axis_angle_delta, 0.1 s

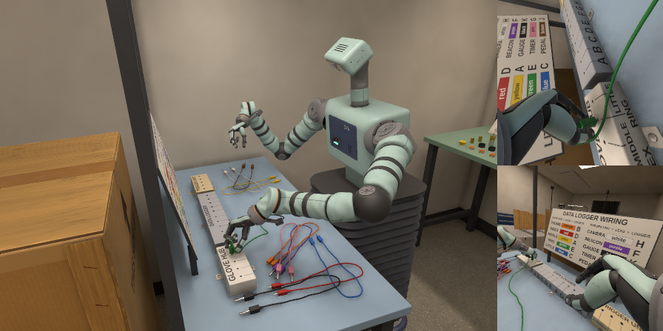R 437 -244 1058, 0 64 -77, 95 25 21, 14, tips 13 21 104, 13 58 105, 5 37 63. L 597 196 894, 52 38 -77, -60 80 0, 12, tips 13 -22 105, 12 -56 105, 6 -37 62. Base. Camera 763 1023 1535, -25 -88 -40, -95 29 -5

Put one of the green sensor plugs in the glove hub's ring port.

right position: 0.0 0.0 0.0; gripper: 1.4; thumb: 0.0 0.0 0.0; index: 0.0 0.0 0.0; middle: 0.0 0.1 0.0
left position: 0.0 0.1 0.0; rotation: 0.01 0.04 1.00 1.5; gripper: 1.2; thumb: 0.0 -0.1 0.0; index: 0.0 -0.1 0.0; middle: 0.0 0.0 0.0
base: 0.0 0.0 0.0
